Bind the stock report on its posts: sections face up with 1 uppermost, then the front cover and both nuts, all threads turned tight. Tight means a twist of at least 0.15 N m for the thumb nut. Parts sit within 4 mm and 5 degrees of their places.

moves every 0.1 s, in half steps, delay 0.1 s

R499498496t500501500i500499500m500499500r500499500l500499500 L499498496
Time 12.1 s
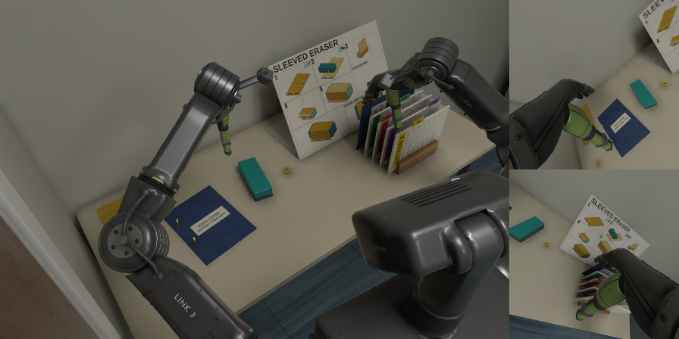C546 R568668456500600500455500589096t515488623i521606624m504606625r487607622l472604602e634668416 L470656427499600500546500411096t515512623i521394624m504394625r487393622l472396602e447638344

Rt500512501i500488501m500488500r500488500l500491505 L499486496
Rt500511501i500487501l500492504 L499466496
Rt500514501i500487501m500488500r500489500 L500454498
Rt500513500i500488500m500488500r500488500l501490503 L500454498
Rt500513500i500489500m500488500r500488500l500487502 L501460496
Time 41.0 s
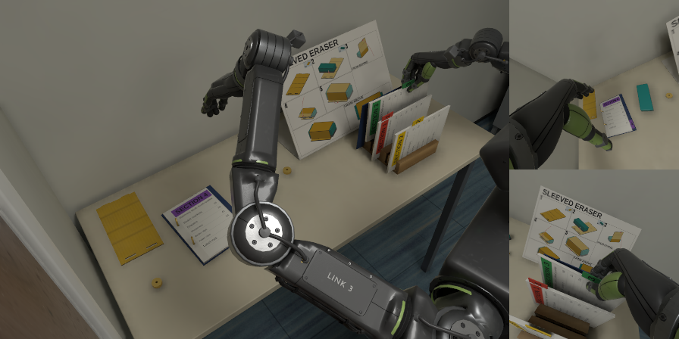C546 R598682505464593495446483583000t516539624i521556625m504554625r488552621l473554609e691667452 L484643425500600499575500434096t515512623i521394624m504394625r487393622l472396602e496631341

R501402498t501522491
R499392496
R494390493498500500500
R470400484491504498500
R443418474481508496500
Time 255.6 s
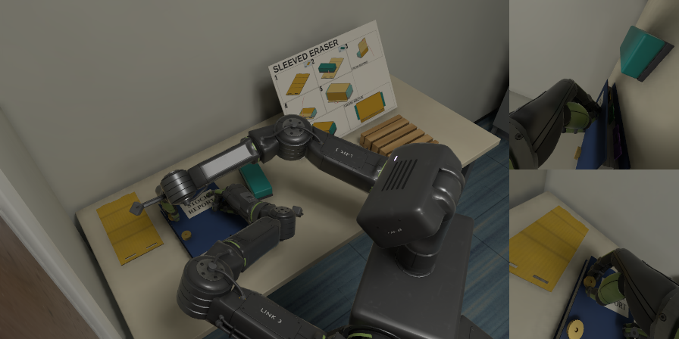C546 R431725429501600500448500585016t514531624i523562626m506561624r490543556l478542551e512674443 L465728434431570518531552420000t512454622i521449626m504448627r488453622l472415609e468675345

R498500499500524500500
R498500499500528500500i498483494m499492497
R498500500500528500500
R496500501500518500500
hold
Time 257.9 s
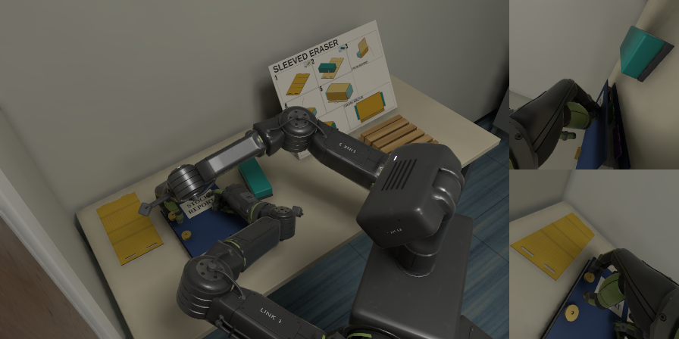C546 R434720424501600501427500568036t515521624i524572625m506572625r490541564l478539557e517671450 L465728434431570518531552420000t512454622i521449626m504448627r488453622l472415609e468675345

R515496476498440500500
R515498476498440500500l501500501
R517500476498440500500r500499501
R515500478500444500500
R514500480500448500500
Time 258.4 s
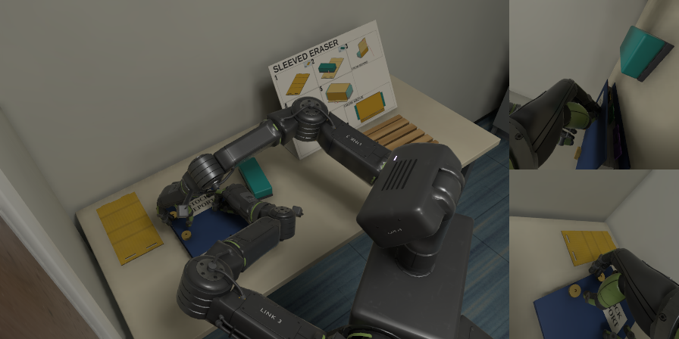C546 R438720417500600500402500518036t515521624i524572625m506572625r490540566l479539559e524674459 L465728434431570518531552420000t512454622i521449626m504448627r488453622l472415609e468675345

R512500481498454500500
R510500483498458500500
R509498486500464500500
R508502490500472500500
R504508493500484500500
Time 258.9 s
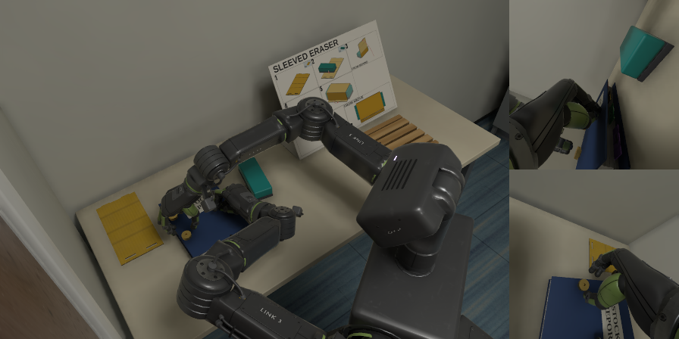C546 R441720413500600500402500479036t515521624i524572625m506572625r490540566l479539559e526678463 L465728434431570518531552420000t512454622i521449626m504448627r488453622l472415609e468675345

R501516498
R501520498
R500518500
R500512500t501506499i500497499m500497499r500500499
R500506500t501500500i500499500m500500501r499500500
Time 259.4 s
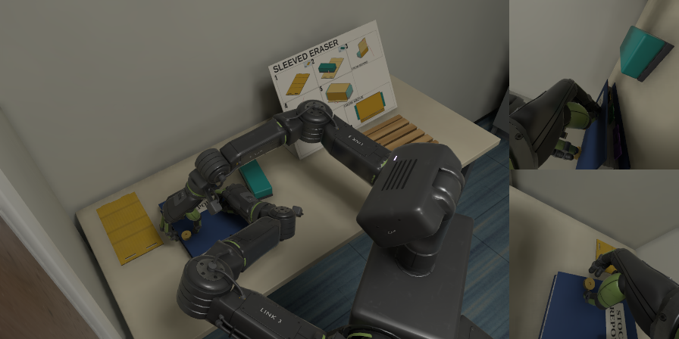C546 R441724412500600500403500474036t515521624i524572625m506572625r491540566l479539559e526680463 L465728434431570518531552420000t512454622i521449626m504448627r488453622l472415609e468675345

Rt501508499i499496499m500496499r500500499l500500499
Rt500499500i500501500m500501500r500500501l500500501
Rt500499501m501500500
Rm500501501l500500501
hold
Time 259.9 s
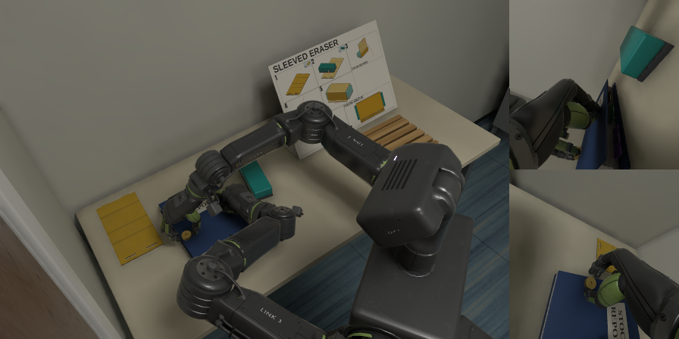C546 R441725412500600500403500474033t515523625i524571625m506571625r490540567l479539560e526680463 L465728434431570518531552420000t512454622i521449626m504448627r488453622l472415609e468675345

Rt500499500r500500499
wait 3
R500500500t500505500i500497501m500495500
hold
Rt500505500i500496500m500494500
Rt500504500i500494500m500494500
Rt499500500i500494500m500494500
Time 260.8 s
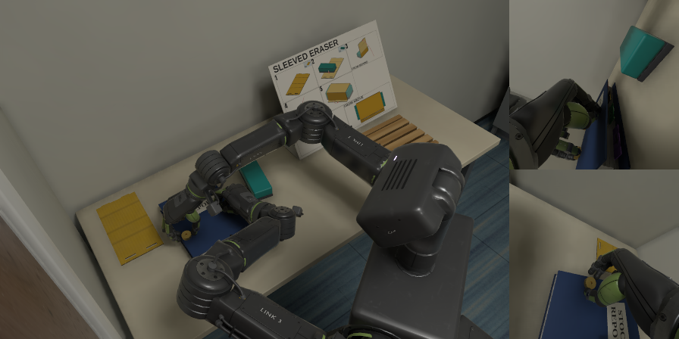C546 R441725413500600500403500474024t515527625i524568625m506565626r490540566l479539560e526680463 L465728434431570518531552420000t512454622i521449626m504448627r488453622l472415609e468675345

Rt500499500i500495500m500494500
Ri500494500m500499500
Ri500494500m500500499
Rt500502500i500498500m500498499
Rt501513497i499494498m500492497r500500499l500500499
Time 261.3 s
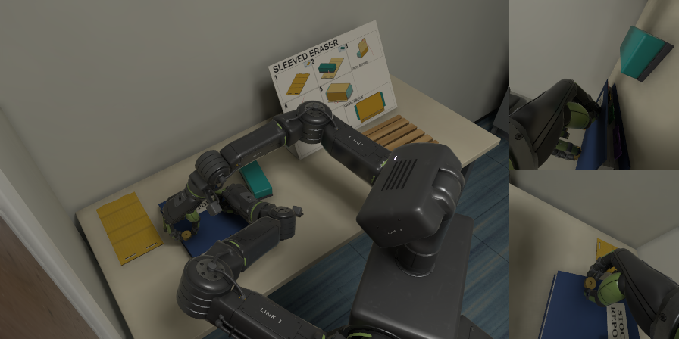C546 R441725413500600500403500474019t515526625i524561626m506562626r490540566l479539560e526680463 L465728434431570518531552420000t512454622i521449626m504448627r488453622l472415609e468675345

Rt502522493i498490495m499488495r500500497l501500497
R502498500t502523493i498489496m499488495
R502498500500502500500t502523493i498488496m499487495r500500497l501500497
R500498500500516500500i497488496r500500497l500500497
R500498500500534500500t502523492m500486494r500500497
R500500500500552500500i497488495r500500497l500500498
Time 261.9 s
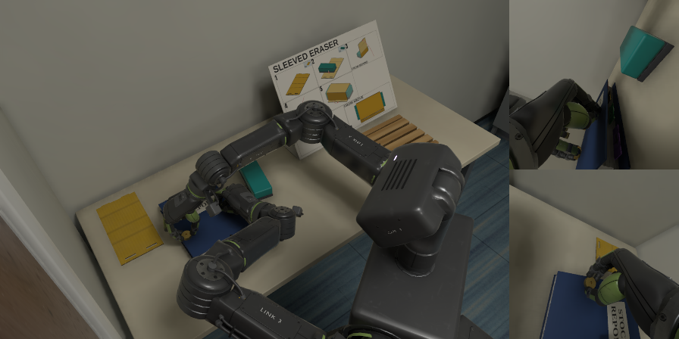C546 R441725413500600500402500483016t515529624i524560626m506560626r490540561l479539555e526679462 L465728434431570518531552420000t512454622i521449626m504448627r488453622l472415609e468675345

R500500500500560500500t502524491i498487495r500500497l500501498
R500500500502554500500t503525491m499486493l500501498
R500500498502544500500t503526491r500501498l500501498
R500498498500526500500i497487495m499485493l500501498
Rt503528490
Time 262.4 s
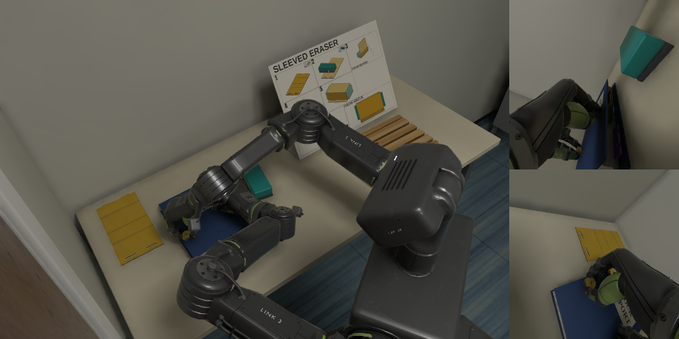C546 R441725413500600501404500528015t515529624i525559625m506560626r491540558l479541552e522675457 L465728434431570518531552420000t512454622i521449626m504448627r488453622l472415609e468675345

Rt503530488i497486494m499484492r499501499l500501499
hold
Rt504531488m499483492r499501499
Rr500502499
R500500500500502500500
R500500500500516500500
R500500500500532500500
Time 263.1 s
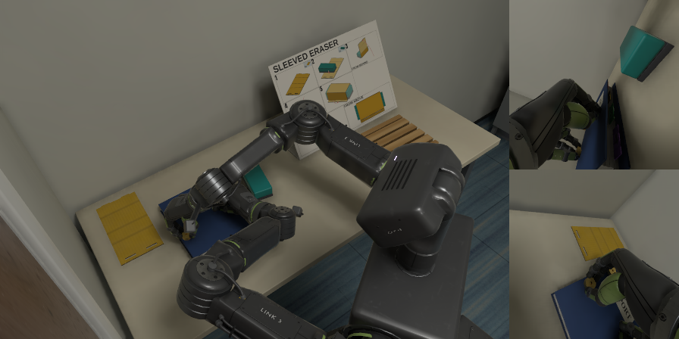C546 R441725413500600500406500534015t515529624i525559625m505560626r490543556l478542551e521674456 L465728434431570518531552420000t512454622i521449626m504448627r488453622l472415609e468675345

R500500500500546500500
R500500498502556500500
R500500498502552500500
R500500498500540500500
R500500498500522500500
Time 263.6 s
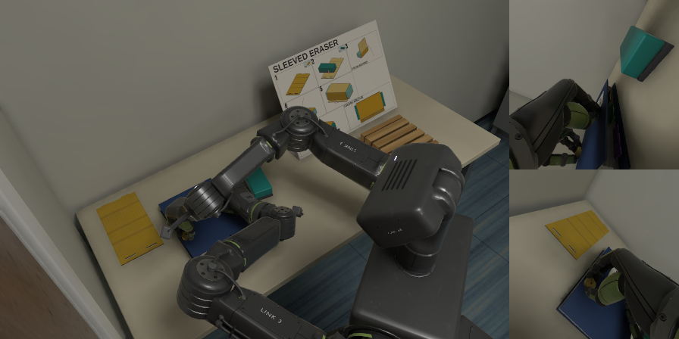C546 R441725413500600500430500571015t514529624i525558625m505560626r490543556l478542551e515673447 L465728434431570518531552420000t512454622i521449626m504448627r488453622l472415609e468675345

Ri496487495m500482491
hold
R500502498500500500500
hold
hold
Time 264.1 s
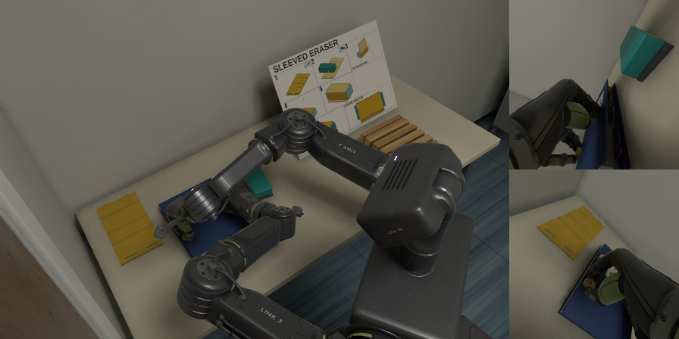C546 R441724413500600500433500574015t514529624i524559625m509560626r490543556l478542551e514672446 L465728434431570518531552420000t512454622i521449626m504449627r488453622l472415609e468675345

R499502496500510500500
R499504496500522500500t506531487m496481489
R499506496500532498500t504528489m496484492
R501508496500538498500t505527488i498488495m498482491
R501508496500534498500
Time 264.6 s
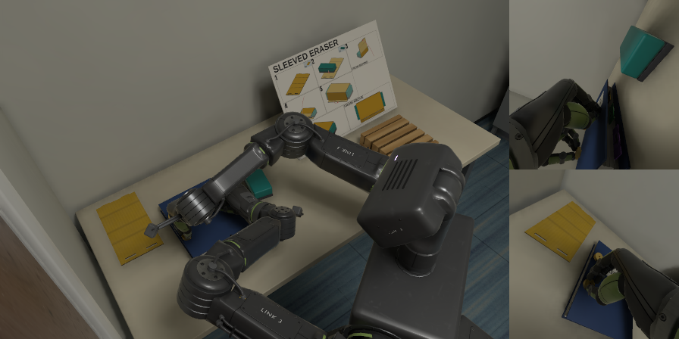C546 R441724413500600500451499587007t513535623i523555624m505558625r490543556l478542551e511672441 L465728434431570518531552420000t512454622i521449626m504449627r488453622l472415609e468675345

R499508496500526498500
R499510494500514498500
hold
hold
R498500500500500500500
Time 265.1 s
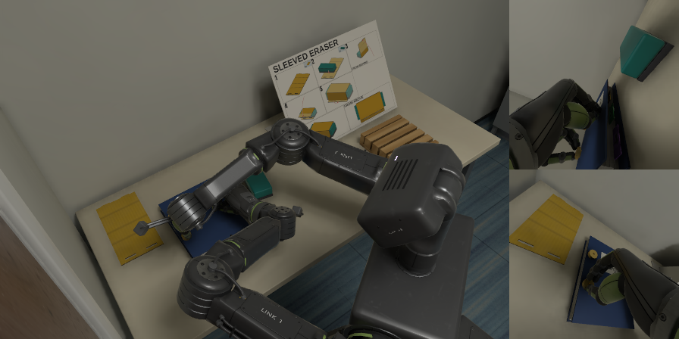C546 R441724413500600501463499593007t513534623i523554624m507558625r490543556l478542551e510673437 L465728434431570518531552420000t512454622i521449626m504449627r488453622l472415609e468675345

hold
hold
hold
R500500500500500500500
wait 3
R500498500 Lm500504498
Lt503500499i500507497
hold
hold
Rm497484492
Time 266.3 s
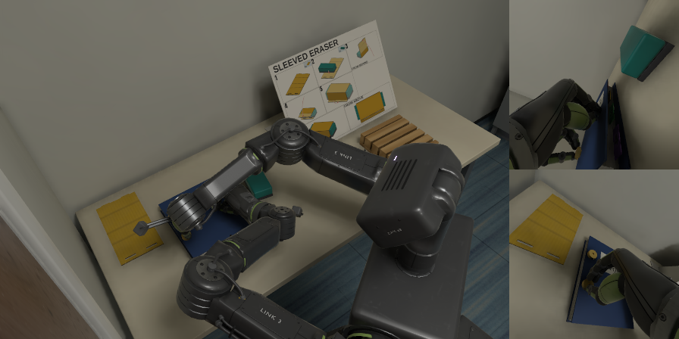C546 R441723414500600502464498593007t514534623i522554624m508557626r490543556l478542551e510672437 L464728434431570518531552420000t512455622i521449626m503449626r488453622l472415609e468675345

Rt504520492i499494497m498490494r500499502l500499501
Rt502504498i501506500m499503498r500499504l501498503 Lt503498500
Rt501491501i502515502m501513500r500498508l500499505
Rt501488501i501517502m501514500l501498507 Li499507497
Rt501486501i501512501
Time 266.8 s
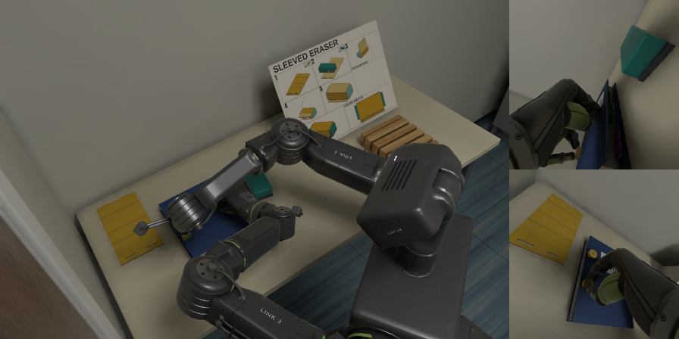C546 R441723413500600502464498593017t515531623i523564625m506564625r490541562l478540555e510672437 L464728434431570518532552421000t512455622i521449626m503449626r488453622l472415609e468675345

Rt500489501i500504500r500500502 Lt503498500m501504498
R502500500t500497500r500500502
Rt500501500
Rt500503500
hold
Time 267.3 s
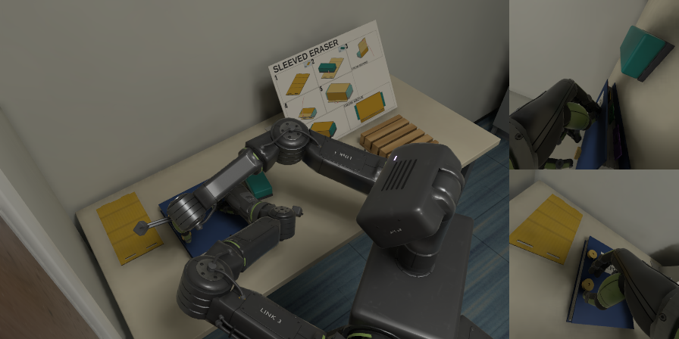C546 R441724414500600502464498593034t515522624i524571625m507571625r490540566l479539559e510672437 L464728434431570518531552420000t512455622i521449626m504449626r488453622l472415609e468675345

hold
R499504496498488500500t500502500i500499500
R498510492496472499500t500506499i500497499m499497499r500500499l500501499
R499506494498440499500t500502500i500499500m500499500r500499500l500501500
R502500500498406500500t500505499i500498500m500497500r500500499l500500499
R504498501498390500500t500500501i500501500m500501500r500500501l500500501
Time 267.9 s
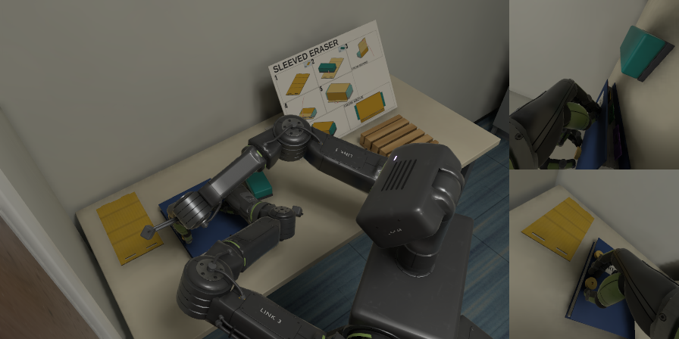C546 R441725412501600500435500576029t515526624i524569625m506570625r490540565l479539559e515673447 L464728434431570518531552420000t512455622i521449626m504449626r488453622l472415609e469675345

R504498499498388500500t500505500i500498500m500498500r500500499l500500499
R502498500499394502500t500509498i500496499m500497499r500500497l501500497
R500498500499402502500t501510497i499495499m500495499l501500497e539514546
R500498502499424502500t500509497i499495499m500495499r500500497
R497496503499454502500t499508498r500500497l500500498e511508514
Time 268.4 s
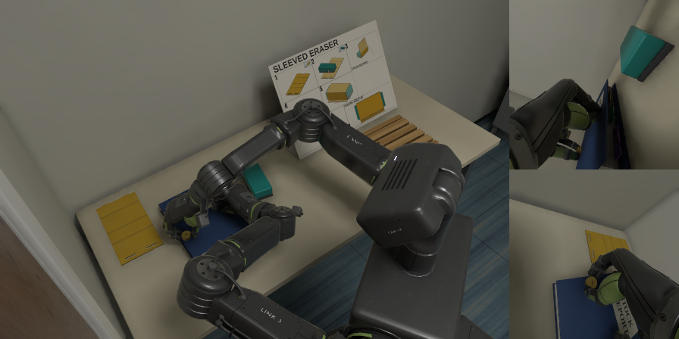C546 R442725412501600501401501489020t517530623i523565624m506566624r490540563l479539556e526677462 L464728434431570518531552420000t512455622i521449626m504449626r488453622l472415609e468675345

R497498503498496500500i500498500l500500498
R496500501500538500500r500500497l500501498
R498502500501572498500t498509498i500498500m500498500r500501497l500501498
R496502501501592498500t499509498m500497500l500501498
R496502501502602500500t501509498i500497500r500501498l500501498
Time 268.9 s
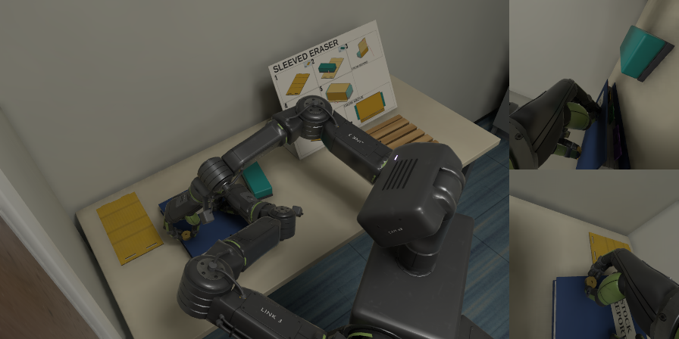C546 R442725412501600500401501513018t515531623i523564624m507565624r490540558l479540553e523672458 L464728434431570518532552420000t512455622i521449626m504449626r488453622l472415609e469675345

R497502503502612500500t503509498m499496499
R496500501502610500500t505510498r499501499l500501499
R496500499504594501500r499501499
R496500501504564501500t503506498i500499499m500499499
R499500502502524500500t501501500i500501500m501500500r501500500
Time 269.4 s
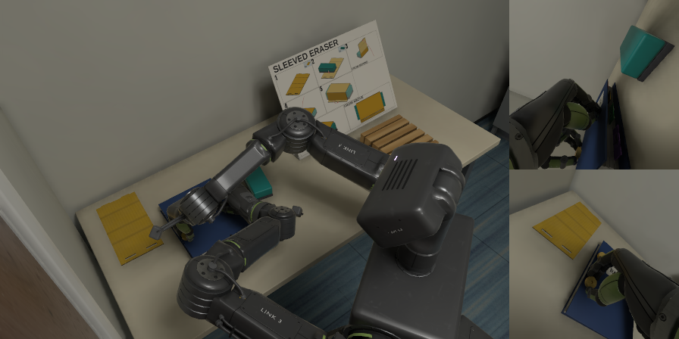C546 R441725412500600500449500586018t513530624i524563625m506564625r490542557l478542551e511670439 L464728434431570518531552420000t512455622i521449626m504449626r488453622l472415609e469675345

R499500502500480500500t500499500i500503500m500501500r501499501l500499500
R501498504498436500500t500497500i500505501m500503500
R502498501498404500500t500497499m500504500
R502498501498392500500
R502498500499394502500t502501500i499500500m500501500r499499509l501498508
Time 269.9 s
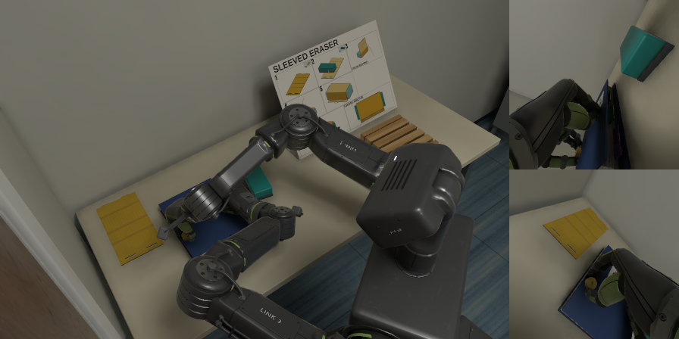C546 R441725412501600500415501553026t514526624i524567625m506568625r491541557l478541551e520671453 L464728434431570518531552420000t512455622i521449626m504449626r488453622l472415609e468675345

R502498500499400502500t502506500i500497500m500497500r499500508l501498507e544518556
R502498500498410500500t501501501m500498501r499500507l501499507
R500496500499436502500i500497500m500496501
R498498499499466502500t500501500i500499500m500501500
R500500498500510500500t500507498i500497499m500497498r500500498l500501499e499488496
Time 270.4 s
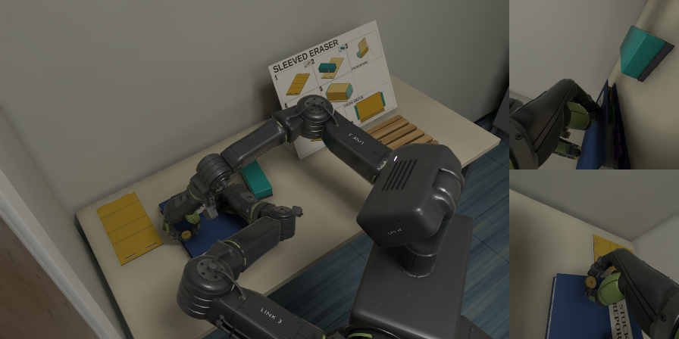C546 R441725413500600500402500479023t515527624i523564625m506565626r490540566l479539560e527676463 L464728434431570518531552420000t512455622i521449626m504449626r488453622l472415609e468675345

R500500498500550498500t501512497i499495498m500496498r500500497l500500497e490476484
R500500498500580498500i499495499l501500497e475488471
R498500499502602500500r500500497l501500497
R497498497502612500500t504510498r500500497
R496498499502614500500t506510498l500500498
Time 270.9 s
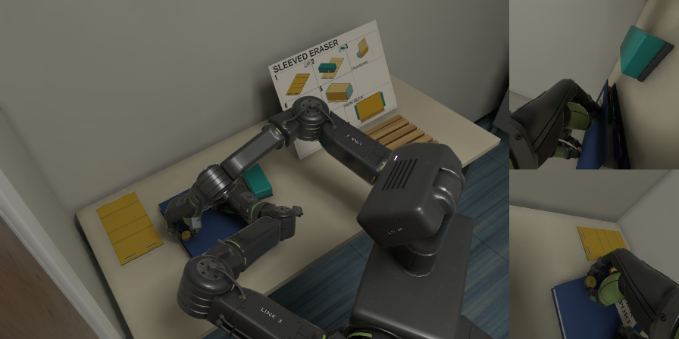C546 R441725412501600500408501540018t512530623i523562625m506563624r490540562l479539556e519671452 L464728434431570518532552420000t512455622i521449626m504449626r488453622l472415609e469675345

R498498500504602499500i500496499m500496499r500500497l500500498
R498498500504584499500t507511498l500500498
R498498500502552500500
Rr500501498l500501498
Rr500501498
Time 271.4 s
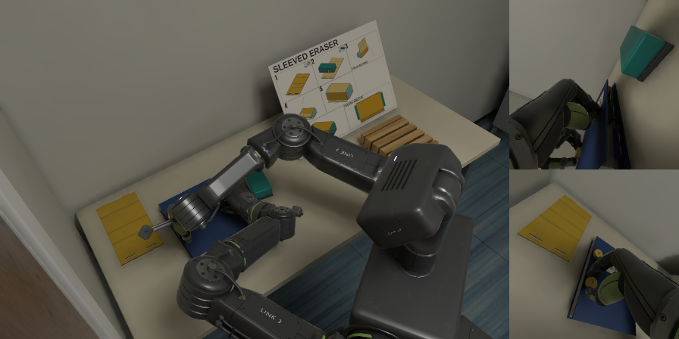C546 R441725412501600500456500590018t515530624i524561625m506564625r490540559l479539553e511670438 L464728434431570518531552420000t512454622i521449626m504449626r488453622l472415609e469675345

Rt501508498i499499500
Rt500506499m500496499r500501499l500501499
R503500503500478500500t500503500i500499500m500499500
R505500503500448500500t500499500i501500500m500501500r500500501l500500501
R505500503498418500500t500498500i501503500m500503500l500499501
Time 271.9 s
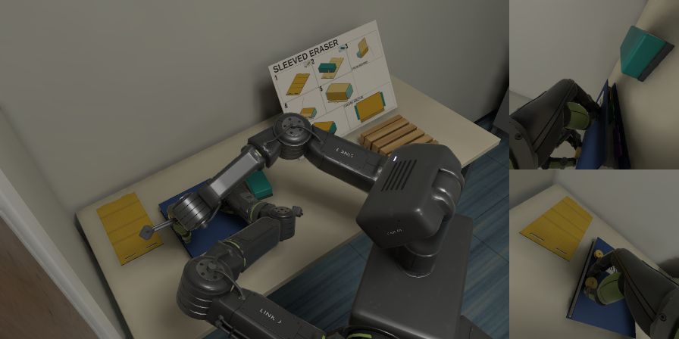C546 R441725412501600500442500581019t518529625i524561625m506564625r490541557l478541552e513670442 L464728434431570518531552420000t512454622i521449626m504449626r488453622l472415609e469675345

R503500503498396500500t499496500i500505500m500505500
R502498501498388500500t498494499i500509499m500506500r500500502l501499502
R501498498499390502500i499507500r500498503l501498503
R501498498499402502500r500499506l501499505e538522549
R500498498499418502500t499500500
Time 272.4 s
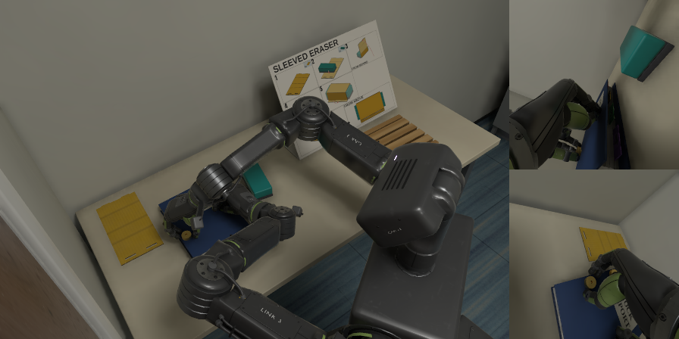C546 R441726413501600501400501499033t516522624i524570625m506571625r490539562l479539556e525674461 L464728434431570518531552420000t512455622i521449626m504449626r488453622l472415609e468675345

R498496499499446502500
R500498500498476500500r500500502l500500502
Rr500500502
hold
hold
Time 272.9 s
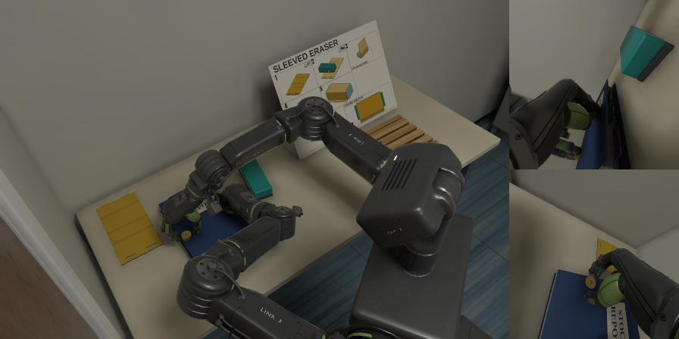C546 R441725413501600500403501474033t515523624i523571625m506571625r490540566l479539559e527677463 L464728434431570518531552420000t512455622i521449626m504449626r488453622l472415609e468675345

R500500498
R500502498t500504500i500496500m500496500
hold
Rt500504500i500496500m500496500
Rt500504500i500496500m500496500
R502498500i500496500m500496500
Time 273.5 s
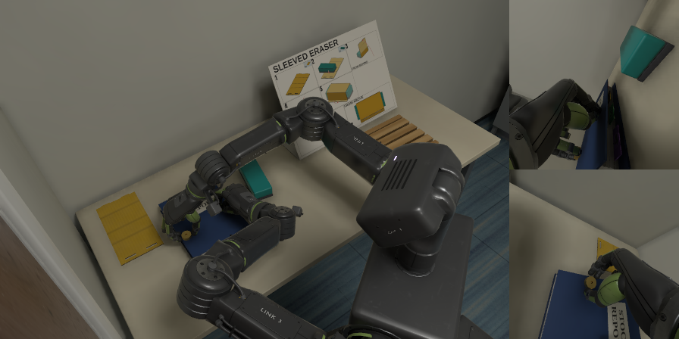C546 R441726413501600500403501474024t515527624i523566625m506566625r490540566l479539559e526677463 L464728434431570518531552420000t512455622i521449626m504449626r488453622l472415609e468675345

Rt500499500i500496500m500496500
Ri500496500m500496500
Rt500501500i501500500m499500500
Rt501512497i499496498m500496498r500501499l500501499
Rt502522494i499491497m500491496r500500497l501501498
R500498498500502500500t502528490i498487496m500488495l501500497
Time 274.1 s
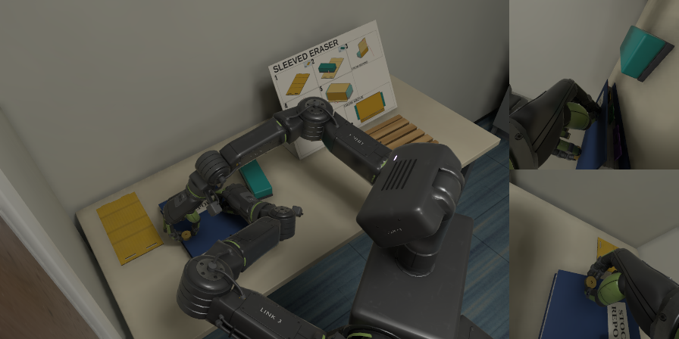C546 R441726413501600500403501474017t516530624i524563625m506562625r490540565l479539558e527677463 L464728434431570518531552420000t512455622i521449626m504449626r488453622l472415609e468675345

R500498498500516500500i498487496r500500497l501500497
R500498498500534500500i498486495m499488495r500500497
R500498498502550500500r500500497l500500498
R500498500502560500500t504526490r500500497l500500498
R500498500500556500500t506527490i497488496m499487494r500500497l500500498
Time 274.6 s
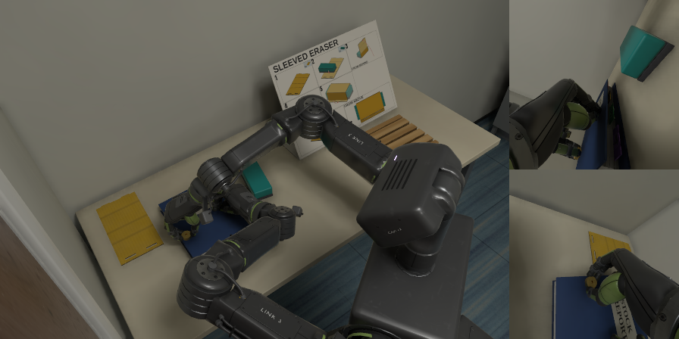C546 R441726412501600500400501509015t511531624i525560625m506562625r491540560l479539554e524673459 L464728434431570518531552420000t512454622i521449626m504449626r488453622l472415609e468675345

R500498502500544500500
R500498502502526500500t510526490i497489496r500501498l500501498
hold
R500498502500502500500
Rt510527490r499501499l500501499
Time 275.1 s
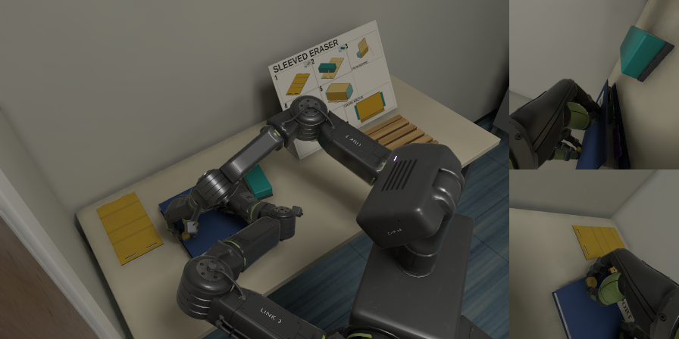C546 R441725412500600500404500529015t511531624i524560625m506562625r491541558l479540552e522671456 L464728434431570518531552420000t512454622i521449626m504449626r488453622l472415609e469675345

hold
hold
R500500502500508500500t510527490r500501499
R500500502500518500500
R500498502500522500500
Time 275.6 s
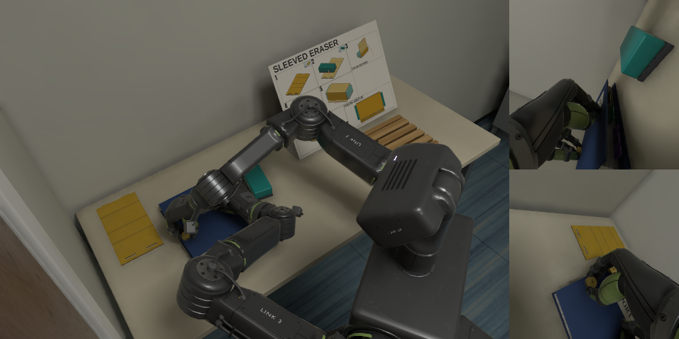C546 R441726413500600500406500535015t512531624i524561625m506562625r490542556l478541551e521671455 L464728434431570518531552420000t512454622i521449626m504449626r488453622l472415609e469675345

R500500502500520500500t511527489i497488495r500501499
R500500500502512500500
hold
hold
R500498502500508500500
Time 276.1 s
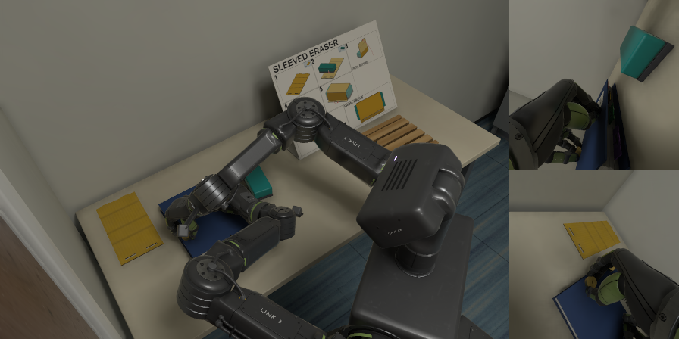C546 R441726413500600501410500544015t514531624i524561625m506562625r490543556l478541551e520670453 L464728434431570518531552420000t512454622i521449626m504449626r488453622l472415609e468675345

R500498502500514500500
R498500500500518500500
R498500500500516500500
R500498502500510500500
hold
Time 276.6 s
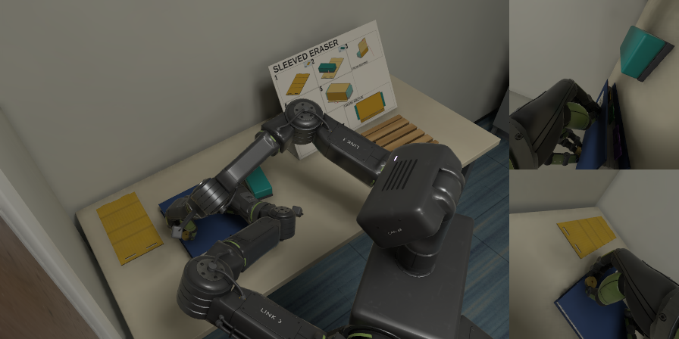C546 R441726413500600501416500554015t514531624i524561625m506562625r490543556l478541551e519669451 L464728434431570518531552420000t512454622i521449626m504449626r488453622l472415609e468675345

hold
Rt508521493i498490497m500490496
Rt503507498i499497499m500497499
R500496500t500499500i500501500m500501500
R500494500
R500492500t500498500i500502500m500502500
R500488500t501497500i500504500m500504500
R500480498t501492500i500510500m500508500r500498503l501498502
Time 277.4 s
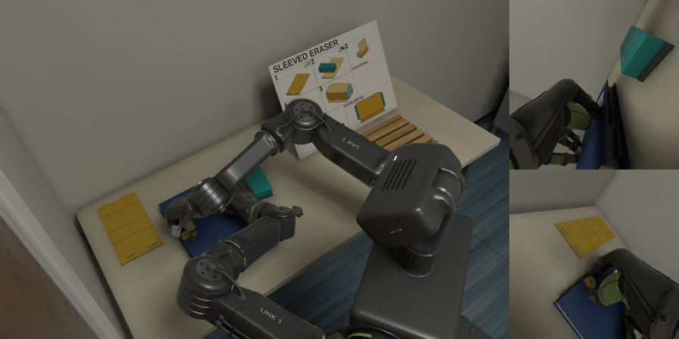C546 R441724413500600501416500554021t514527624i525563625m506564625r490543556l478541551e519669451 L464728434431570518531552420000t512454622i521449626m504449626r488453622l472415609e468675345

R498476500500498500500t501494500i499508500m500507500r500498506l500498505
R491482514500484500500m500505500r500499505l500498505
R482490531500470500500r500500503
R475494541498460500500r500500502
R469496544498454500500r500500502l501500502
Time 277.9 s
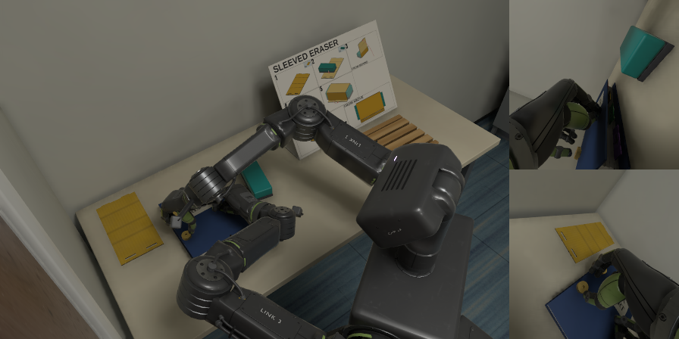C546 R438720417500600501409500541036t515521624i524572625m506572625r490541561l478539556e522669455 L465728434431570518531552420000t512454622i521449626m504449626r488453622l472415609e468675345

R471498544500456500500r500500502
R474500539500460500500r500500502
R479500532499466502500r500500502l500500502
R481502525500472502500r500500502
R489508515500484500500
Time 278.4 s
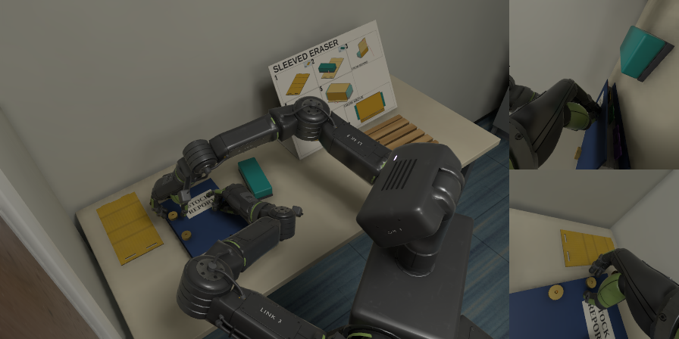C546 R431720428500600500400500505036t515521624i524572625m506572625r490541565l479539559e524675460 L465728434431570518531552420000t512454622i521449626m504449626r488453622l472415609e468675345

R497516503500494500500
R502518500
R502518500i500501500
R502512500t501507499i500498500m500497499l500500499
R501506498t500502500i500499500m500499500l501500500
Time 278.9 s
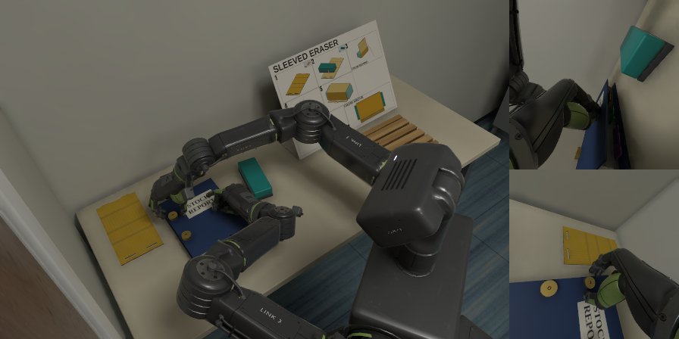C546 R430725429500600500400500500036t515521624i524572625m506572625r490541566l479539559e524678461 L464728434431570518531552420000t512455622i521449626m504449626r488453622l472415609e468675345

Rt501509499i500496500m500496500r500500499l500500499
Rt500498501i500501501m500501501r500500501l500500501
Ri500500501
Ri500501500
hold
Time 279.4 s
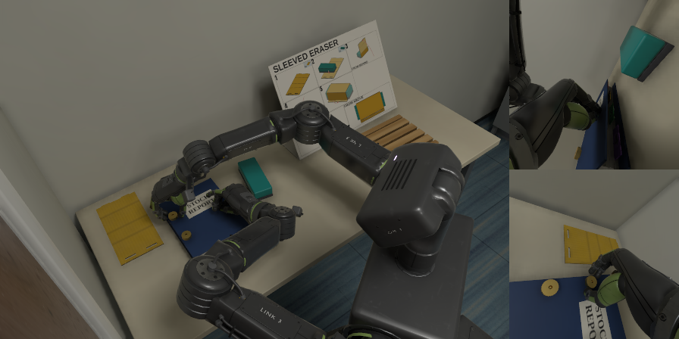C546 R430725429500600500400500500032t515523625i524571626m506571625r490541566l478539560e524678461 L464728434431570518531552420000t512454622i521449626m504449626r488453622l472415609e468675345

hold
Rt500506500i500495500m500495500
Ri500496500
Rt500506500i500495500m500495500
Rt500505500i500495500m500495500
Rt500505500m500495500
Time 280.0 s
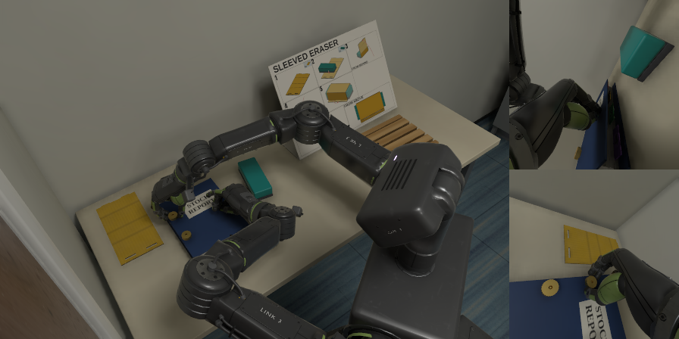C546 R430725429500600500400500500021t516529625i524565625m506565626r490541566l478539560e524678461 L464728434431570518531552420000t512455622i521449626m504449626r488453622l472415609e468675345

Rt499500500i500495500m501500500
Rt500507498i500497499m500497498r500500499l501500499
R500500500t501518494i499493497m500492496r500500497l501501498
Rt502526490i498489496m499487495l501500497
Rt502521493i498491497m500491497r500500497l501500497
R500498500500508500500t501520493r500500497l501500497
